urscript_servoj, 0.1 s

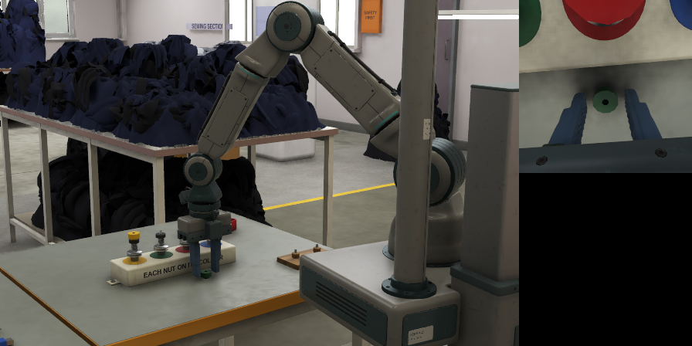R joints -34 41 8 111 -11 29 40, 421 305 841, 0 -1 -100, 18 -98 1, 38. Torso joints 545. Base. Camera -987 896 1373, 87 -45 -21, -46 -89 0
servoj([-0.5941, 0.7227, 0.1366, 1.9408, -0.2000, 0.5006, 0.6929])
rq_move(166)
set_torso([0.545])
set_base([0.000, 0.000, 0.0000])

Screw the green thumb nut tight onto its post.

servoj([-0.5938, 0.7347, 0.1344, 1.9456, -0.2019, 0.4756, 0.6931])
set_base([0.000, 0.000, 0.0003])
